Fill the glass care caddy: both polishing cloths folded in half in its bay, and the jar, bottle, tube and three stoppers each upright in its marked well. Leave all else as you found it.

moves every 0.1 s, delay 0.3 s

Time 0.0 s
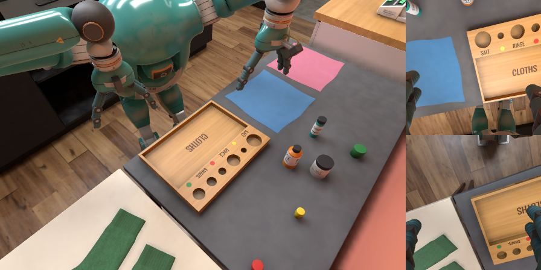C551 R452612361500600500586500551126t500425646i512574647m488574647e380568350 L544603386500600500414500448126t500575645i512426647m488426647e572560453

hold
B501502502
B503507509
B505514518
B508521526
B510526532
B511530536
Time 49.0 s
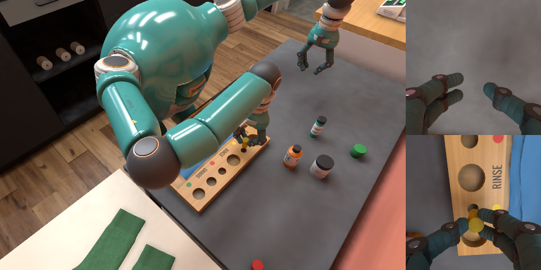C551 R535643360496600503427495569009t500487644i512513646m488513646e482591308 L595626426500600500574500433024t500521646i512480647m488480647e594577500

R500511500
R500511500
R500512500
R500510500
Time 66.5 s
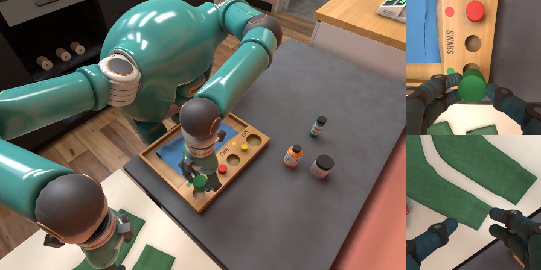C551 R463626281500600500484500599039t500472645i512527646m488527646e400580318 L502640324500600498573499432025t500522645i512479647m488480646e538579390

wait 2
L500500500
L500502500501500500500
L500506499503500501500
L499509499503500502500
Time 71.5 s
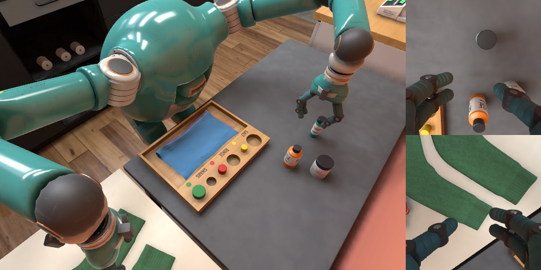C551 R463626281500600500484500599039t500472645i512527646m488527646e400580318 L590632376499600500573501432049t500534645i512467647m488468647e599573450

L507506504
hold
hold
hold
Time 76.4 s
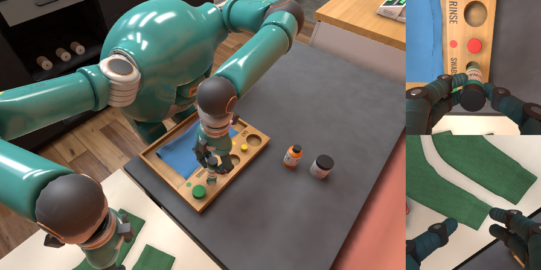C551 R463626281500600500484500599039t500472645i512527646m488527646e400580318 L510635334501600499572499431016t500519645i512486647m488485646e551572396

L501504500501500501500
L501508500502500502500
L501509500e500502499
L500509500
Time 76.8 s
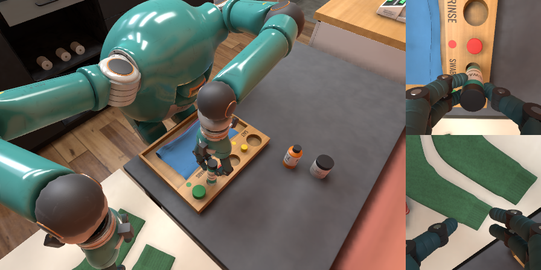C551 R463626281500600500484500599039t500472645i512527646m488527646e400580318 L510637334500600500572500431016t500519645i512486647m488485646e551573395

L499509501
L500510501
L500510500
L500508500
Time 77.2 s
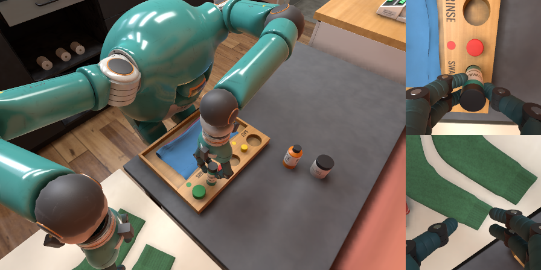C551 R463626281500600500484500599039t500472645i512527646m488527646e400580318 L510641334499600501572501431016t500519645i512486647m488485646e551574395

L500505500
hold
Lt500481492m500515494
Lt500478490i500519492m500517492
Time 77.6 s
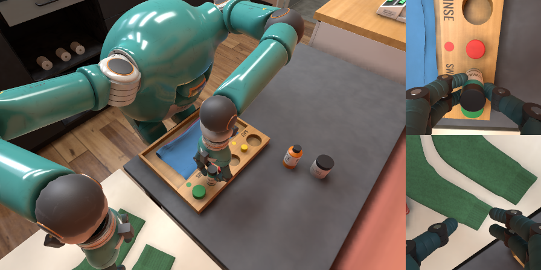C551 R463626281500600500484500599039t500472645i512527646m488527646e400580318 L510644334499600501572501431016t500519645i512486647m488485646e552576395

Lt500482493i500515494m500514494
L500500500t500494498i500505498m500505498
Lt500501500i500499500m500499500
Lt500502500i500498500m500498500
Lt500503500i500497500m500497500
Lt500504500i500496500m500496500
Lt500510500i500487500m500488500
Lt500507500i500489500m500490500
Lt500504500i500493499m500493500
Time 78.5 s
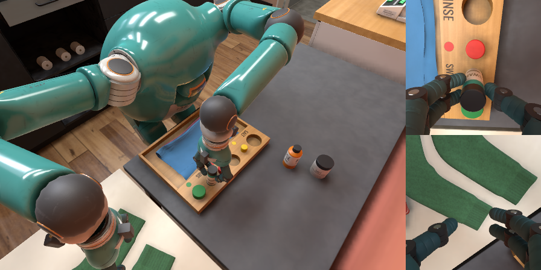C551 R463626281500600500484500599039t500472645i512527646m488527646e400580318 L510644334499600501572501431023t500522645i512482647m488482647e552576395

hold
hold
hold
L500491500t500508500i500491500m500491500
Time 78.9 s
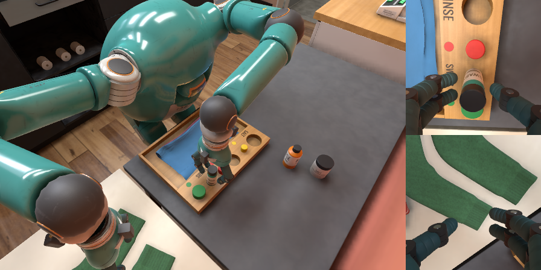C551 R463626281500600500484500599039t500472645i512527646m488527646e400580318 L510644334499600501572501431039t500529645i512473646m488473647e552576395

L502482500t500511500i500489500m500489500
L511473503
L522469507t500505500
L535476511
L544487513
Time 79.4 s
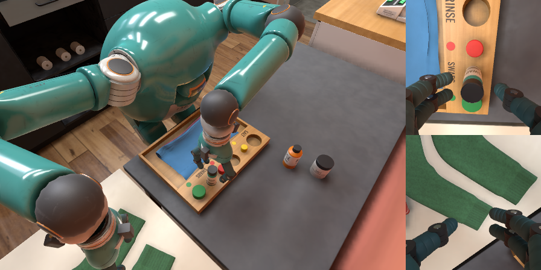C551 R463626281500600500484500599039t500472645i512527646m488527646e400580318 L512637334499600501572501431057t500538645i512464646m488464647e553573396

L548495514
L550499514500500499500
L550500515
L549500515
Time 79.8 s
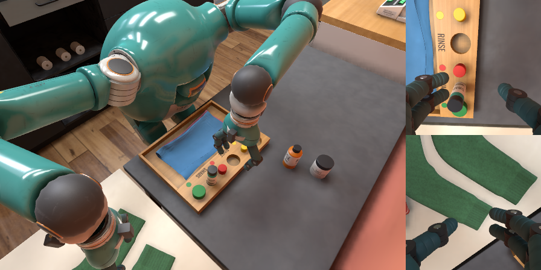C551 R463626281500600500484500599039t500472645i512527646m488527646e400580318 L530629340499600501572501431060t500539645i512462646m488462647e566569405

L549500514
L548501514500499500500
L545502513
L541505512500500499500
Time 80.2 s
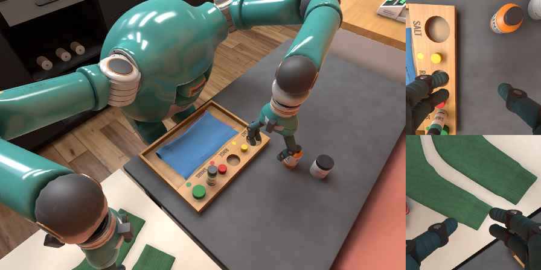C551 R463626281500600500484500599039t500472645i512527646m488527646e400580318 L552630347499600501572501431060t500539645i512462646m488462647e579570416

L528508509e511502514
L515510505
L506507502
L502503500
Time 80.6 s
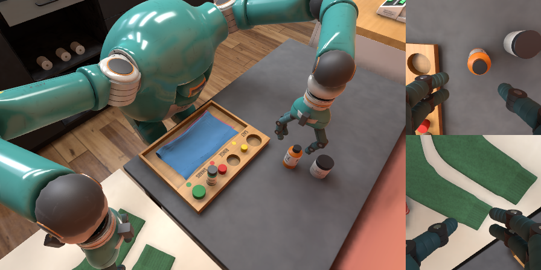C551 R463626281500600500484500599039t500472645i512527646m488527646e400580318 L569632352500600500573500431060t500539645i512462646m488462647e587572424

hold
hold
L501508500t500496500i500504500m500504500
L502516500t500495500i500505500m500505500
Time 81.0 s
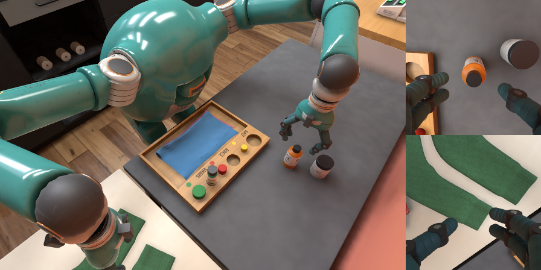C551 R463626281500600500484500599039t500472645i512527646m488527646e400580318 L571634353500600500573500431060t500539645i512462646m488462647e588572425

L502521499t500495500m500505500
L501523499t500495500i500505500m500505500
L500522500t500495500i500505500m500505500
L500518501t500495500m500505500
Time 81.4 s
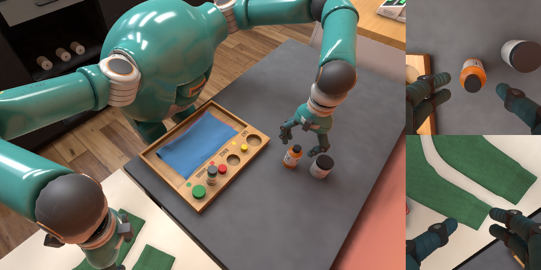C551 R463626281500600500484500599039t500472645i512527646m488527646e400580318 L571640353500600500573500431052t500535645i512466646m488466647e589575424

L500510500t500495500i500504500m500505500
Lt500495500i500504500m500505500
Lt500495500i500504500m500505500
Lt500495500i500504500m500505500
